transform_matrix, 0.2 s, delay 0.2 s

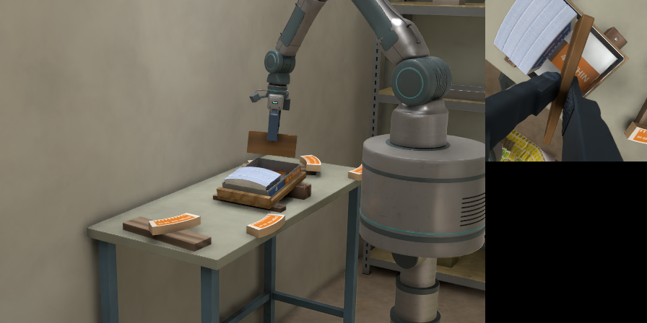R 540 83 189, 0 10 -99, 70 -71 -7, 9. Camera -1168 1606 704, 75 -61 -25, -63 -77 1
matrix: 0.710 0.705 0.002 0.540 0.701 -0.706 0.102 0.083 0.073 -0.071 -0.995 0.189; gripper: 0.009

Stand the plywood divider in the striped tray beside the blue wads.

matrix: 0.781 0.622 -0.049 0.546 0.621 -0.766 0.166 0.098 0.066 -0.160 -0.985 0.182; gripper: 0.000
